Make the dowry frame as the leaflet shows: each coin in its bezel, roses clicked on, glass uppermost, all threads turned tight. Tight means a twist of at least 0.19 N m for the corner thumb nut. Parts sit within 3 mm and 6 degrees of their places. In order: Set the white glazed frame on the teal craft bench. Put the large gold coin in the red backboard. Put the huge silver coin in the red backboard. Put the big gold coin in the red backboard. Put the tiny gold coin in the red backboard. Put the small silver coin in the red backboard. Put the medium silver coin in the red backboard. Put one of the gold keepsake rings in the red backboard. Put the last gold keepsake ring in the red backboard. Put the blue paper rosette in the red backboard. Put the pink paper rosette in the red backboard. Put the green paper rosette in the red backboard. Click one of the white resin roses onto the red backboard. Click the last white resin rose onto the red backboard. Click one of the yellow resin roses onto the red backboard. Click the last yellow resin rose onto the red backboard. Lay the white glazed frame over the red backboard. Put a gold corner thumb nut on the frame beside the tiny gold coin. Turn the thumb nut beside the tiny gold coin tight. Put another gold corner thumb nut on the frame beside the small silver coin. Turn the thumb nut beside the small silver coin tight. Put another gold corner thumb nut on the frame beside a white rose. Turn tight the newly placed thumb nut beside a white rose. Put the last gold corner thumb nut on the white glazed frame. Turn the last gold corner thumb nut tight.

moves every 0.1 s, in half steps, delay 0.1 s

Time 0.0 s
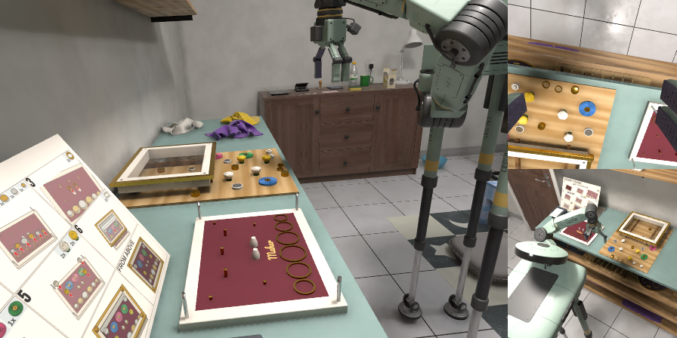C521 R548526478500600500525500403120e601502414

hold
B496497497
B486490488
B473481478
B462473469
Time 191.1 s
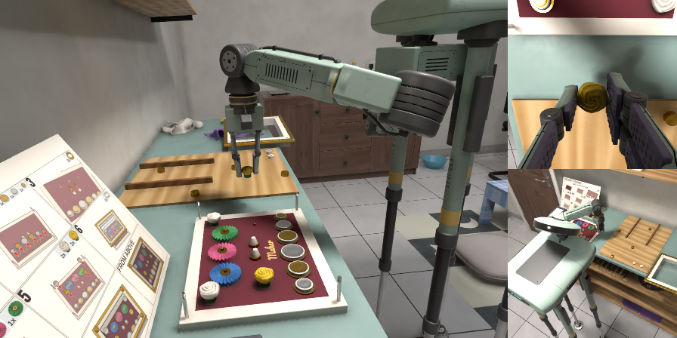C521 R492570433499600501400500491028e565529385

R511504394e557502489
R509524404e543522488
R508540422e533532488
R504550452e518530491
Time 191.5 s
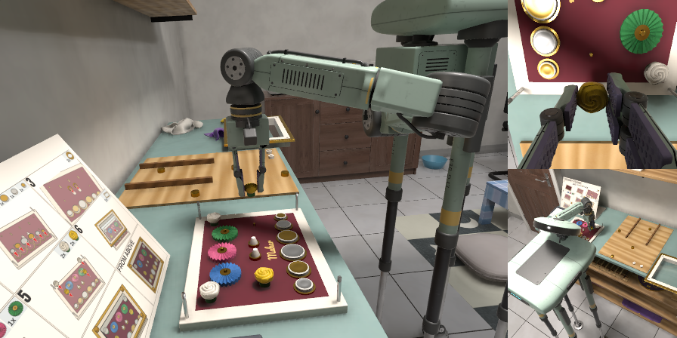C521 R494574411500600501400500490028e577529383

R502552478e511524494
R501542494
R500526500
R500512502
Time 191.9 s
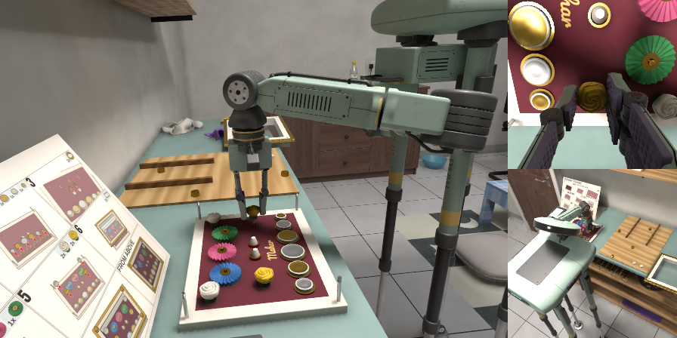C521 R494583406500600500400500491028e581535381

hold
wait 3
R500502500
R502506500
R502508500
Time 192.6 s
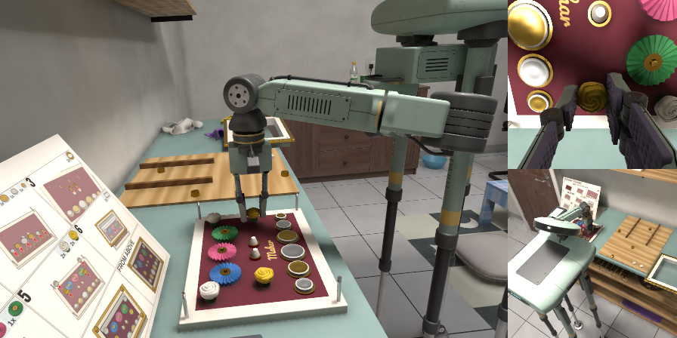C521 R494584406499600500400499490028e581536381

R500508498
R500508500
R500510500
R500510500
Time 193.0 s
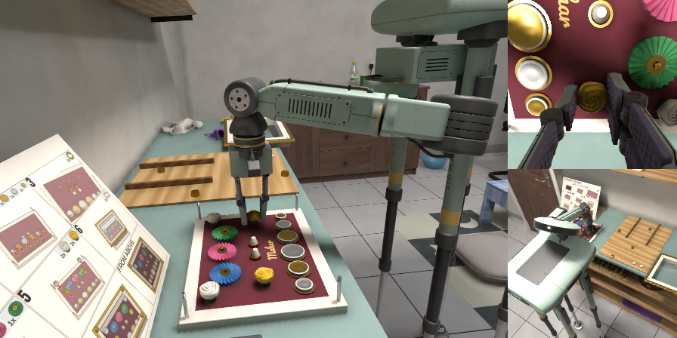C521 R495586406500600500400500490028e581537381

R500512500
R500514500
R500510500
R500516500
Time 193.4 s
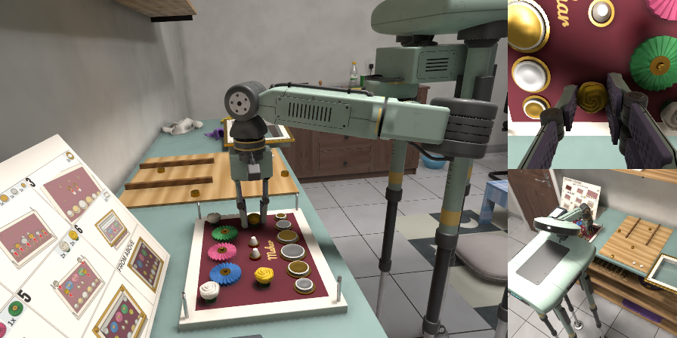C521 R495588406500600500400500490028e581538381

R500520500
hold
R500520500
R500518500
R500512500
R500508500
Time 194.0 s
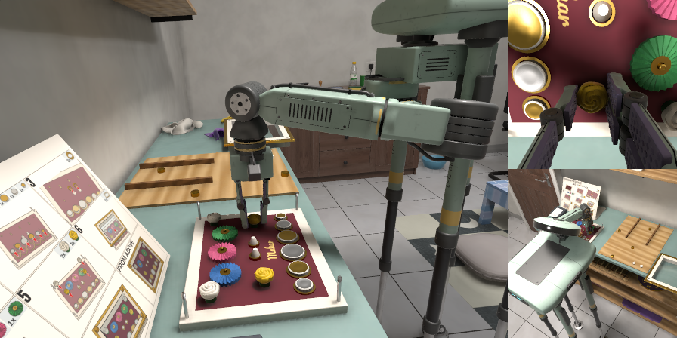C521 R495588406499600500400499491028e581539381

R500504500e502494500
R500500500
R500498500
R500496500
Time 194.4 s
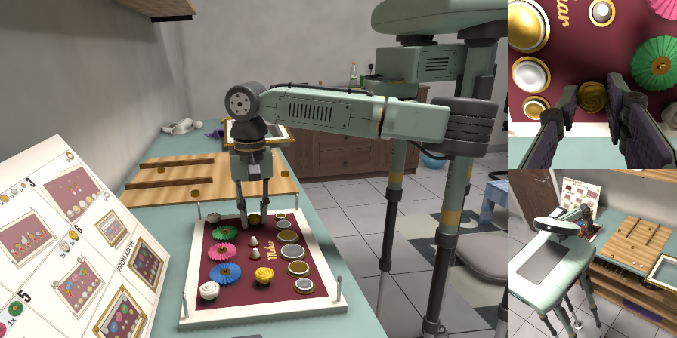C521 R495588406499600500400499491028e581538381

hold
hold
R500500500
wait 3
R500500500500500500510
hold
hold
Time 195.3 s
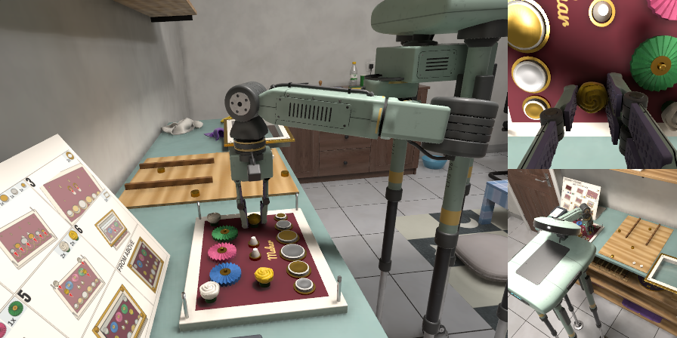C521 R495588406499600500400499491030e581538381

hold
R500494500
R500482500
R500464502
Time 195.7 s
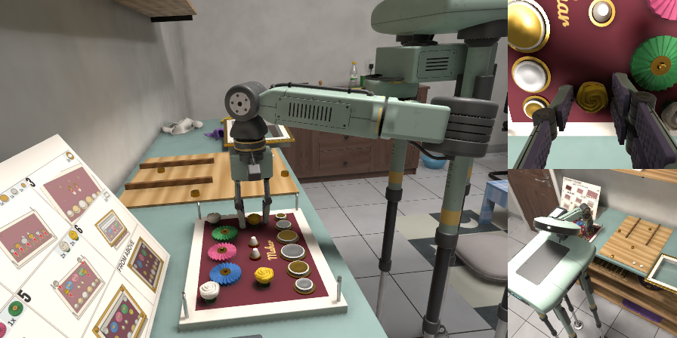C521 R495587406499600500400499491039e581538381

R498440510
R494430527500500500533e484460509
R488438557e471458512
R482456580e458464514
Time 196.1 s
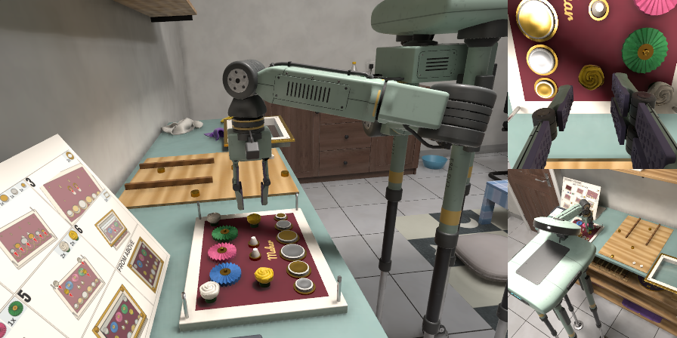C521 R494576409499600500400499491040e579532382

R479478596502500502500e450474514
R479492604501500504500e450480514
R479498604501500506500e445484518
R479500606500500508500e443484521
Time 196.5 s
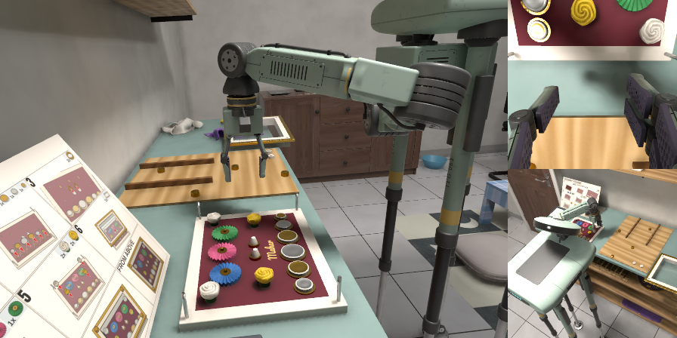C521 R490570429498600500400498490071e569525385

R479500606500500508500e440482525
R479500606500500508500e437480530
R477498605500500510500e436478534
R477498603500500510500e429492537
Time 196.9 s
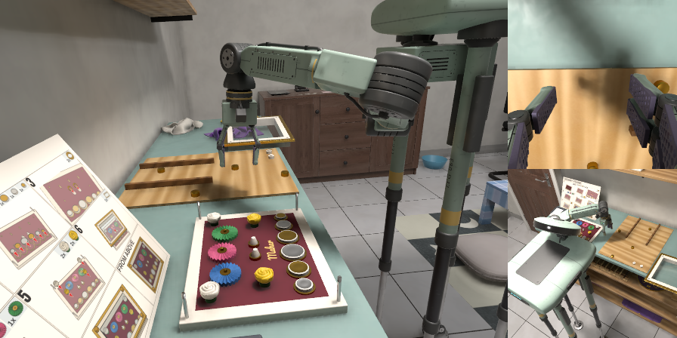C521 R485569452492600499401492490072e556521391

R479498604500502508500e419512539
R479500606500502508500
R477498603500500510500
R477498602500500510500
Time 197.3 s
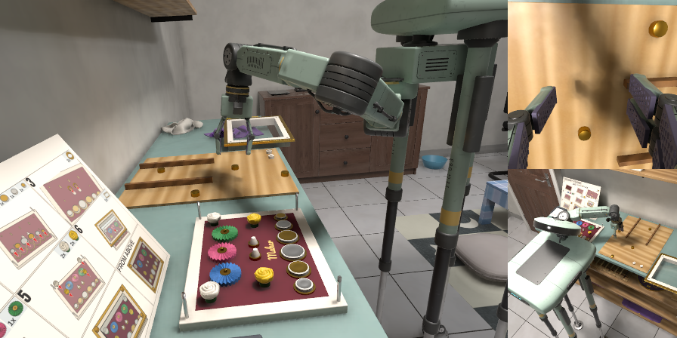C521 R480569475485599498402485491072e538520401

R477498602500500510500e424510564
R479500604500500508500e426512571
R479500604500500508500e439494578
R479496606500500510500e442496584
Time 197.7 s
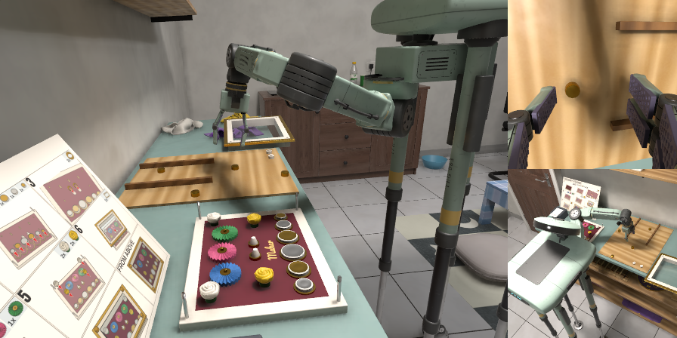C521 R476569495479598498403479491072e522520416

R477496605502500511500e440516586
R476500607502502511500
R479500606500502510500
R479496604500500510500
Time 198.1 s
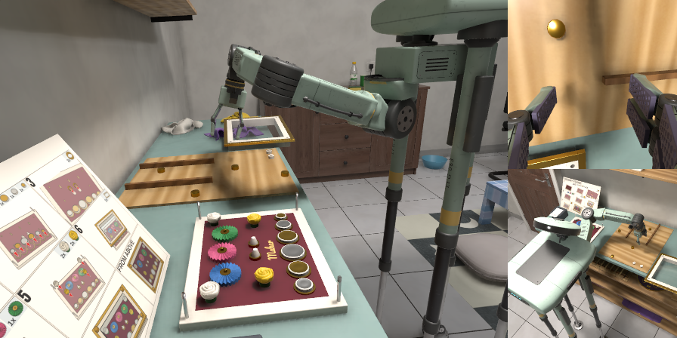C521 R471569520472596498404472491072e510521435

R479496604500500510500e476488597
R477498603500500510500e482490598
R477498603500500510500e486496599
R477498603500500510500e492500600
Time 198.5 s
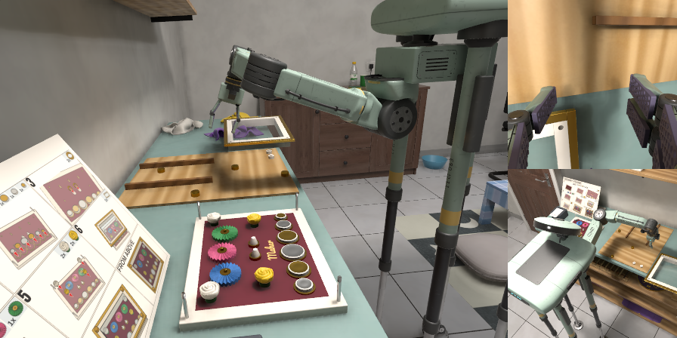C521 R466568544466594497406466491072e504519457

R477496605500502512500e498504602
R477496605500502512500e505504605
R477498605500500510500e511508606
R477498603500500508500e517512606
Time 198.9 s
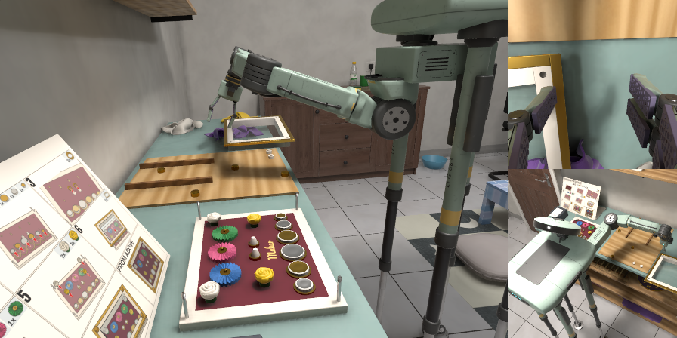C521 R462568563460592496409460492072e503520480

R479498596501502506500e523516599
R481498586501502506500e528516591
R484498570e529514579
R485496552e527510560
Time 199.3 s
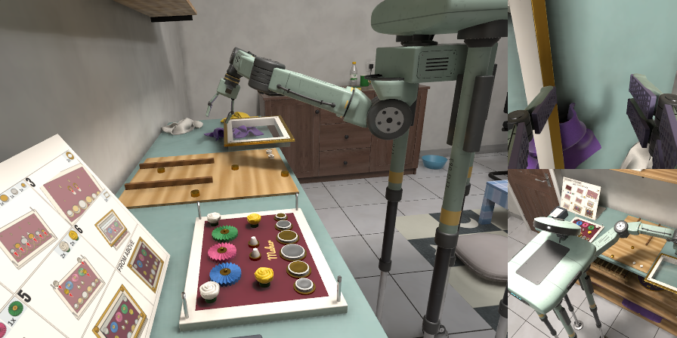C521 R457567588456590496411456492072e508523504

R489498534502500502500
R492500519
R496500507
hold
